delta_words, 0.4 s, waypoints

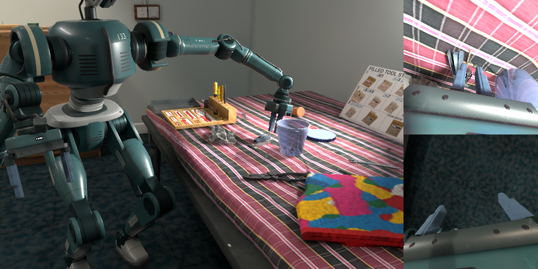R -359 397 750, 21 94 -27, -64 -8 -77, 110. L 312 525 1497, -21 96 -18, 65 -1 -76, 19. Base. Camera 575, 0 34 94, 100 0 0

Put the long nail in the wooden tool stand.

R right 0 L right 1 down 25 tipaway 0 close 6 B500500500
